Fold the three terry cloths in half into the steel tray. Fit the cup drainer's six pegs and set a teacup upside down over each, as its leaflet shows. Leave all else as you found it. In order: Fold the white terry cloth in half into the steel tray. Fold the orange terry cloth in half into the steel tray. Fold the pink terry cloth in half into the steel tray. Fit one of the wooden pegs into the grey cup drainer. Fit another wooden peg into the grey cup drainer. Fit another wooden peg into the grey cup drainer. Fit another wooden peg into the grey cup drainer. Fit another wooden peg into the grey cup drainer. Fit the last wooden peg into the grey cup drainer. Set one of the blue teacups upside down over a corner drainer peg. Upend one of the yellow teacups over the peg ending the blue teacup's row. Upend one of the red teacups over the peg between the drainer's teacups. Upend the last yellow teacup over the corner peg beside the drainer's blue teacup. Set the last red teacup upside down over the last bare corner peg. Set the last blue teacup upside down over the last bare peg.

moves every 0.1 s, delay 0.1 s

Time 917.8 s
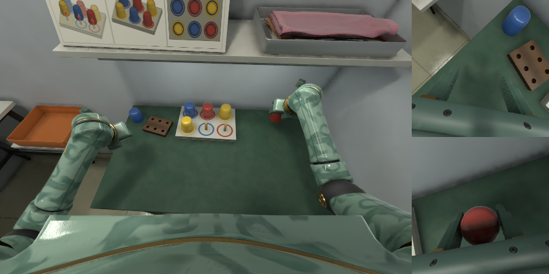C558 R580629362507586550599500487052e587601266 L416624324475587543587500550070e401602239 E500558

R468491491499496500500
R467492492499496500500
R466495493500496500500
R466497494500496500500
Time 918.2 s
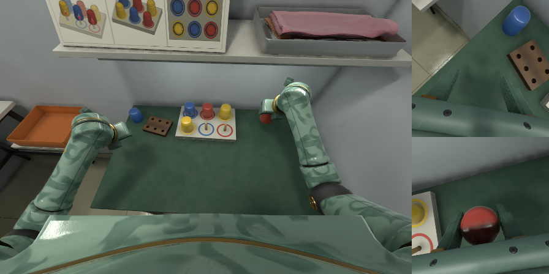C558 R566625358504587550600499493052e582603265 L416624324475587543587500550070e401602239 E500558

R466498495500496500500
R465498495500496501500
R465499495500496501500
R466500495500496500500
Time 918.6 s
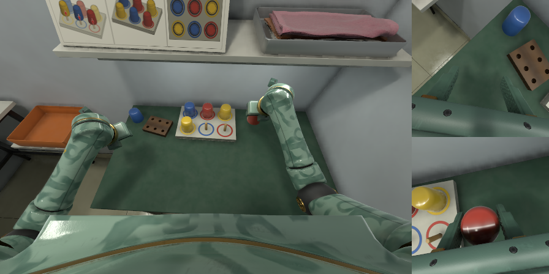C558 R551624356501587550600500499052e574605265 L416624324475587543587500550070e401602239 E500558

R466499495500497500500
R465499495500497500500
R465499495500496500500
R467499495500496500500e486499503
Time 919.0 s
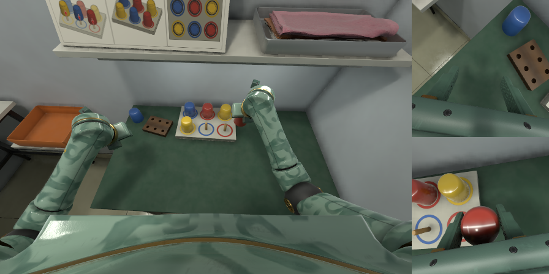C558 R536624354498587550600500504052e566606266 L416624324475587543587500550070e401602239 E500558

R471498496500496500500e488499504
R475498497500497501500e489499503
R481499497500498501500
R487499497
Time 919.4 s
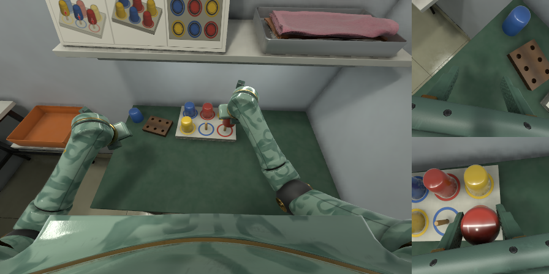C558 R524624352496587550600500509052e560605267 L416624324475587543587500550070e401602239 E500558

R494500498500499500500
hold
hold
R500499500
hold
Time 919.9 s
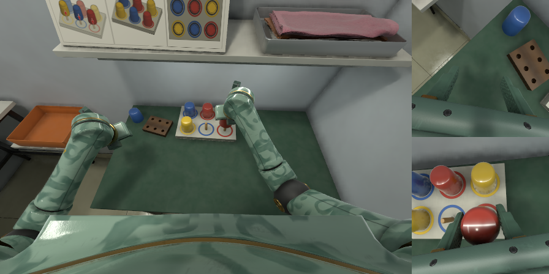C558 R521624352495587550600500510052e559605267 L416624324475587543587500550070e401602239 E500558

R501501500
R501504500
R501506500
R501505500
R501505500500501500500
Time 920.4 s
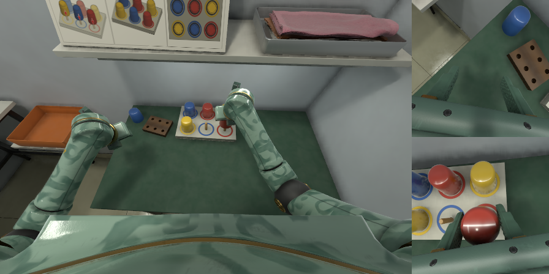C558 R521626352495587550600500510052e559605267 L416624324475587543587500550070e401602239 E500558

R501505500
R501505500
R500505500
R500505500
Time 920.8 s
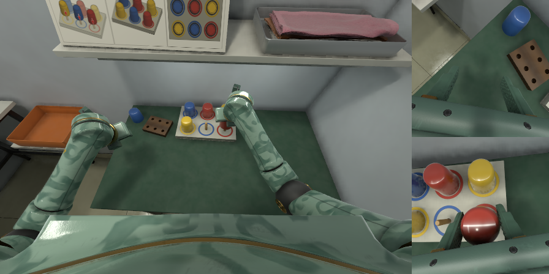C558 R522628352496587550600500509052e560605267 L416624324475587543587500550070e401602239 E500558

R500504500
R500504500
R501505499
R501505499
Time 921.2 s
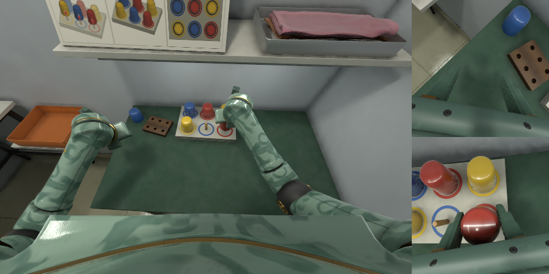C558 R522630352496587550600500509052e561605266 L416624324475587543587500550070e401602239 E500558

R500505500
R500505500
R500505500
R500505499
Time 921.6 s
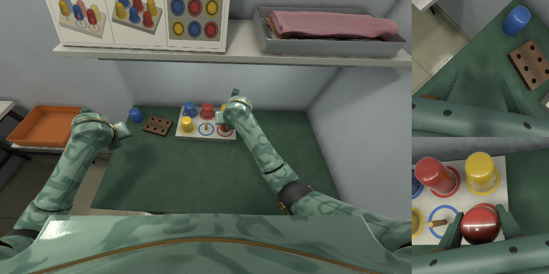C558 R522633352496587550600500509052e561606266 L416624324475587543587500550070e401602239 E500558

R500505499
R500505499
R500505500
R500505500
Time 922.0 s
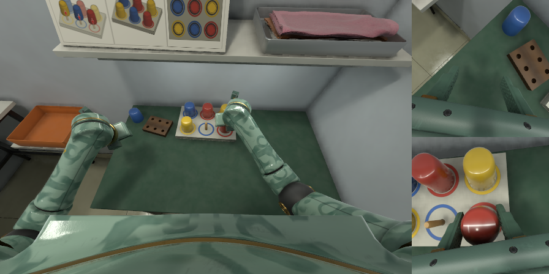C558 R522636352496587550600500509052e562606265 L416624324475587543587500550070e401602239 E500558

R500504500
R500504499
R500503499
hold
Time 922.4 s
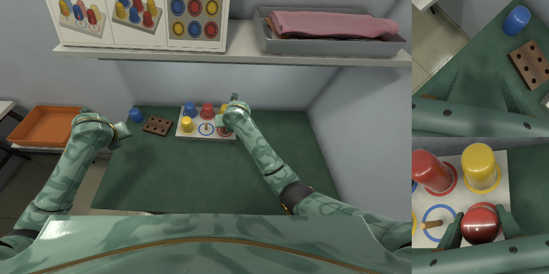C558 R522638352496587550600500509052e562606265 L416624324475587543587500550070e401602239 E500558

R500501500
hold
R500500500
R500500499
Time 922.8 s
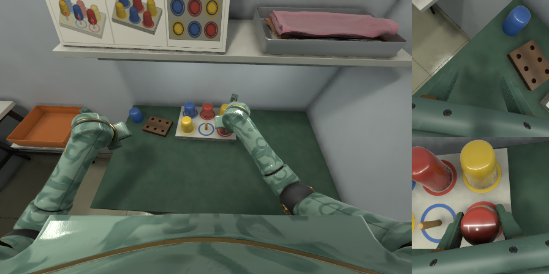C558 R522639352496587550600500509052e563606265 L416624324475587543587500550070e401602239 E500558

R500501499
hold
R501501500
hold
